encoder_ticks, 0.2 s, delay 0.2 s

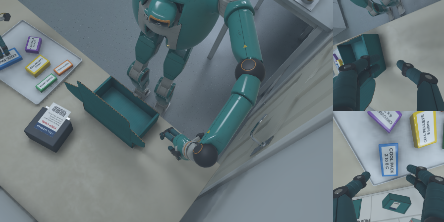R joints 107 66 -117 58 123 -71 -66, 572 -446 955, 1 0 -100, 36 93 0, 75, tips 0 -47 145, 12 45 147, -12 45 147. L joints 97 57 -103 46 -34 88 65, 554 292 957, -22 -49 -84, 37 76 -54, 34, tips 0 26 146, 12 -25 146, -12 -25 147. Torso joints 474. Base. Camera 949 311 1963, -44 -8 -89, -48 86 17
3264,2803,712,2705,3453,1236,1298,75,0,-47,145,12,45,147,-12,45,147,3153,2694,875,2571,1667,3051,2785,34,0,26,146,12,-25,146,-12,-25,147,474,0,0,2048

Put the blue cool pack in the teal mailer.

3188,2781,732,2712,3436,1304,1308,75,0,-47,145,12,45,147,-12,46,147,3153,2695,875,2572,1667,3051,2786,33,0,26,146,12,-26,147,-12,-25,146,473,0,0,2048
